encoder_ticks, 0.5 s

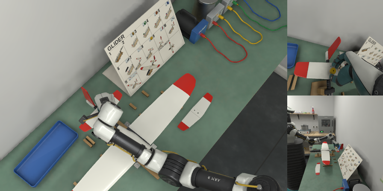R joints 50 -2 57 -26 -78 42, 667 -278 141, 0 0 -100, 75 -66 0, 26, tips 15 26 124, 24 67 125, 6 67 125, -10 40 66, -21 40 59. Torso joints 417. Base. Camera 288 134 1441, 18 -39 -90, -87 -48 3
2616,2023,2692,1749,1158,2524,26,15,26,124,24,67,125,6,67,125,-10,40,66,-21,40,59,417,0,0,2048

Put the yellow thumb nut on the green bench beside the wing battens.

2610,2024,2688,1749,1167,2527,27,15,25,124,24,68,125,6,67,125,-10,40,66,-21,40,59,417,0,0,2048
